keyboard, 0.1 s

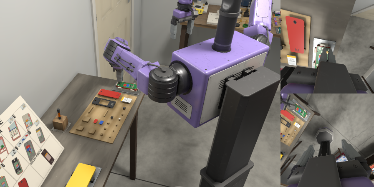R 214 605 1278, 0 100 0, 82 0 57, 94. L -91 914 1331, 0 100 0, 26 0 96, 7. Base. Camera 962, 2 61 80, 100 -3 0

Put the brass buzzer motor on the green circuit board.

L> f2 x2
